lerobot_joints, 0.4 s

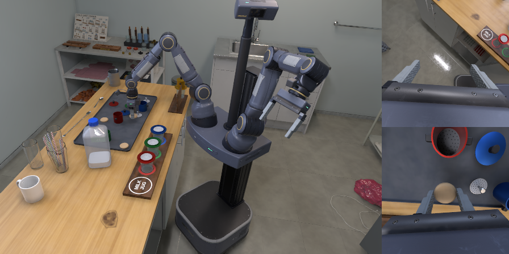R joints 17 24 -20 104 -12 42 10, 385 -438 70, 1 0 -100, -59 -80 -1, 48. L joints 58 -22 3 81 19 88 -61, 274 458 470, 56 -4 -83, -8 -100 0, 110. Torso joints 577. Base. Camera 1010 888 992, -52 -63 -57, -80 60 6
{"right_j1.pos": 16.9, "right_j2.pos": 24.4, "right_j3.pos": -20.2, "right_j4.pos": 103.6, "right_j5.pos": -11.7, "right_j6.pos": 42.0, "right_j7.pos": 9.7, "right_grip.pos": 44, "left_j1.pos": 57.8, "left_j2.pos": -22.1, "left_j3.pos": 3.0, "left_j4.pos": 81.2, "left_j5.pos": 19.5, "left_j6.pos": 87.6, "left_j7.pos": -60.6, "left_grip.pos": 100, "t1.pos": 577.3, "forward.pos": 0.0, "left.pos": 0.0, "turn_left.pos": 0.0}

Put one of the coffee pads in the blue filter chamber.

{"right_j1.pos": 23.7, "right_j2.pos": 16.8, "right_j3.pos": -24.4, "right_j4.pos": 104.6, "right_j5.pos": -9.3, "right_j6.pos": 45.8, "right_j7.pos": 7.7, "right_grip.pos": 42, "left_j1.pos": 57.8, "left_j2.pos": -22.1, "left_j3.pos": 3.0, "left_j4.pos": 81.2, "left_j5.pos": 19.5, "left_j6.pos": 87.6, "left_j7.pos": -60.6, "left_grip.pos": 100, "t1.pos": 577.3, "forward.pos": 0.0, "left.pos": 0.0, "turn_left.pos": 0.0}
